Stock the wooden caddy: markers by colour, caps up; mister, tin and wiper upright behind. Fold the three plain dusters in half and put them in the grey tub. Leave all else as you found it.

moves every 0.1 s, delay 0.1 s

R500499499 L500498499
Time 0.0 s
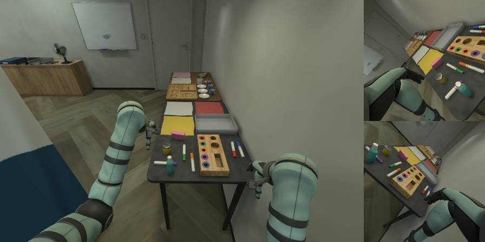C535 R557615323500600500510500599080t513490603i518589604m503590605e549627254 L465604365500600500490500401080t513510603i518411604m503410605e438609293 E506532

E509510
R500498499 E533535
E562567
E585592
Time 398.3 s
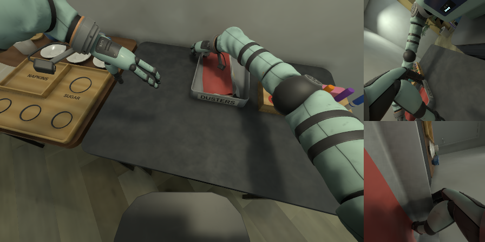C562 R518612398503583556405485527030t513518605i518561606m503561605e562566300 L470569314517597514404514522080t513510603i518411604m504410605e380540277 E500549

R503501501501501500500t502498500
R502500500
R502497499
R502492498
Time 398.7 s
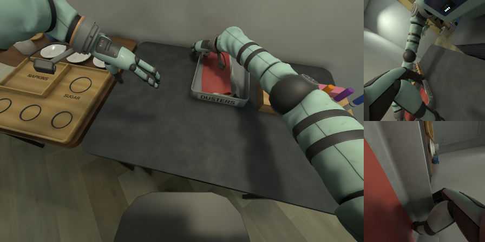C562 R518612399504582557405485528030t513518605i518561606m503561605e560566301 L470569314517597514404514522080t513510603i518411604m504410605e380540277 E500549

R501485496
R501478494500499501500t499501500
R500474491499499501500e516487502
R500471489498500501500
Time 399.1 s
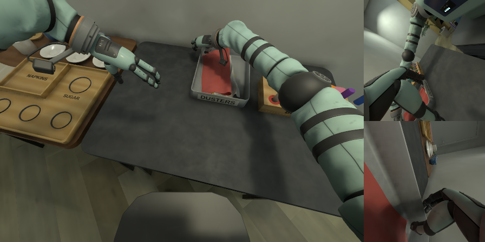C562 R518606398503582557405484527031t514517605i518561606m503561605e564564300 L470568313517597514404514522080t513510603i518411604m504410605e380540276 E500549

R501470487497500501500t499501500
R501470485497499501500
R501474484498499501500
R501480486498500501500
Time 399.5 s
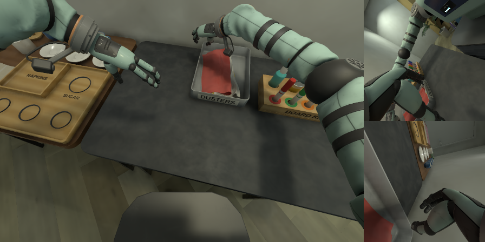C562 R518593393502584554405484527030t513518605i518561606m503561605e574556300 L470568313518597514404514522080t513510603i518411604m504410605e380539276 E500549

R501489491
hold
hold
R501494493499499500500t500499500i500501500m500501500
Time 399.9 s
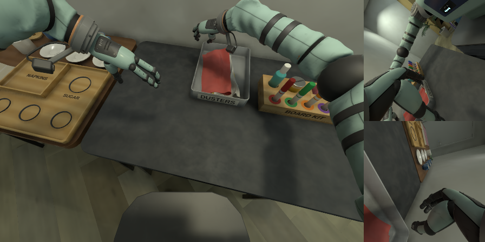C562 R518590390502585553405484528030t513518605i518561606m503561605e578553300 L470568313517597514404514522080t513510603i518411604m504410605e380540276 E500549

R503489487498499499500t500493500i500506500m500507500
R505484482498499499500t500488500i500512500m500512500
R506481478497498499500t500483500i500516500m500516500
R508478473495498498500t500482500i500518500m500518500
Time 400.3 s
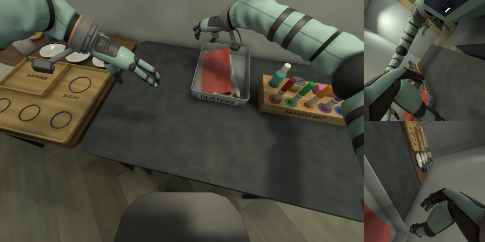C562 R519586385502586552405486527041t513513605i518566606m503567605e583550298 L470568313518597514404514522080t513510603i518411604m504410605e380539276 E500549

R508475470495498498500t500482498i500517498m500518500e519480491
R508473467495497499500e520478490
R509473464494497499500
R511477462494498499500
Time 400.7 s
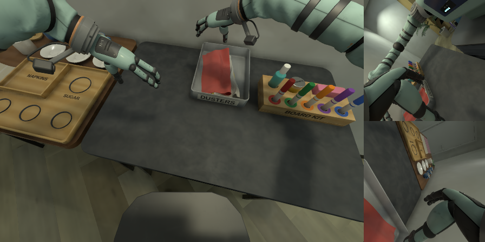C562 R523575371502589545403490524080t513491604i518588604m503589606e593542294 L470568313518598514404514522080t513510603i518411604m504410605e380539276 E500549

R511481461494498499500
R511486458494498500500
R512490457495499500500
R512492457496500501500
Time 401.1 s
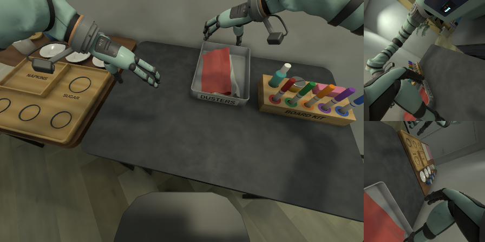C562 R528568353502592539403493522080t513490603i518589604m503590605e603535286 L470568313518597514404514522080t513510603i518411604m504410605e380540276 E500549

R512493456495500501500
R512494456495499501500
R512494457495499501500
R512493457495499501500
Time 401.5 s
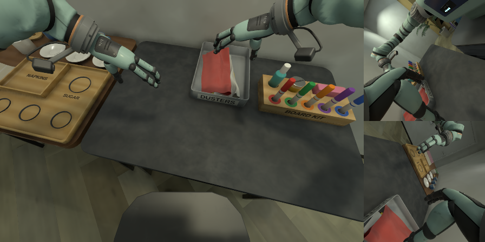C562 R533565334501594534403493523080t513490603i518589604m503590605e614531275 L470568313517597514404514522080t513510603i518411604m504410605e380540276 E500549

R512493457496499500500
R511494458496500500500
R510494460495500501500
R509494464495499501500
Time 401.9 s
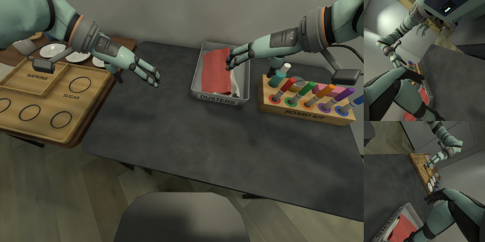C562 R538563316500596529403493523080t513490603i518589604m503590605e621526261 L470568314517597514404514522080t513510603i518411604m504410605e380540276 E500549

R509494468496499501500
R508495471497500501500
R507496474497500501500
R506496477
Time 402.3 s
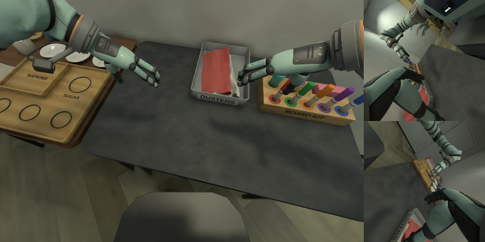C562 R542562302499597525403493523080t513490603i518589604m503590605e625522248 L470568314517598514404514522080t513510603i518411604m504410605e380540276 E500549

R505496481498499500500
R504497484
R502497488498500500500
R501498493
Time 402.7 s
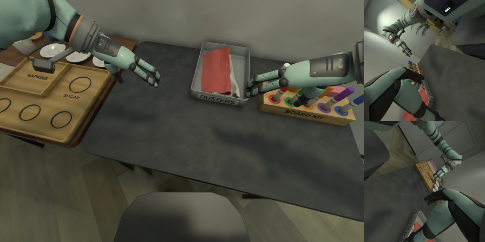C562 R544561295498597523403493522080t513490603i518589604m503590605e626520239 L470568314517598514404514522080t513510603i518411604m504410605e380540276 E500549

hold
hold
hold
hold
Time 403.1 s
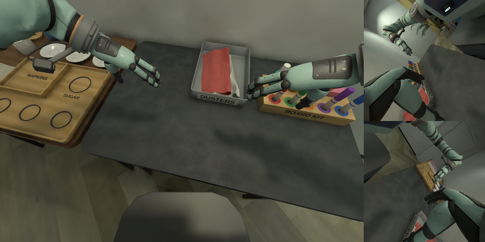C562 R544561294498598521403493523080t513490603i518589604m503590605e626519237 L470568314517598514404514522080t513510603i518411604m504410605e380540276 E500549

hold
hold
hold
hold
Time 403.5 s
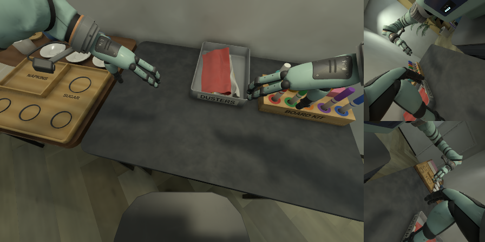C562 R544560294498598521403493523080t513490603i518589604m503590605e626519237 L470568314517598514404514522080t513510603i518411604m504410605e380540276 E500549

hold
hold
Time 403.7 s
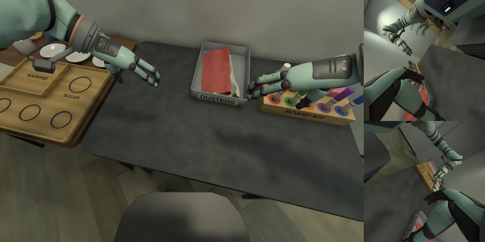C562 R544561294498598521403493523080t513490603i518589604m503590605e626519237 L470568314517598514404514522080t513510603i518411604m504410605e380540276 E500549

hold
hold
hold
hold
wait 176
done
